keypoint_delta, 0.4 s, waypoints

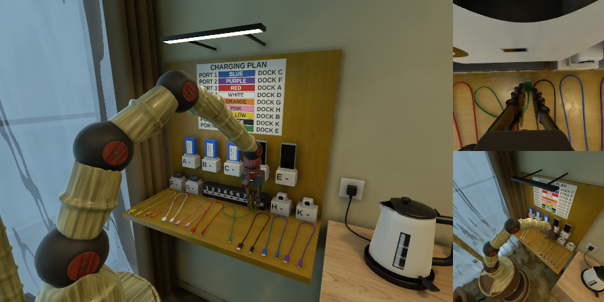R 126 501 909, 8 98 17, 90 0 -44, 15. Base. Camera 552, 0 26 97, 100 0 0

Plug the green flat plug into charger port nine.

R504500504512499493487499506
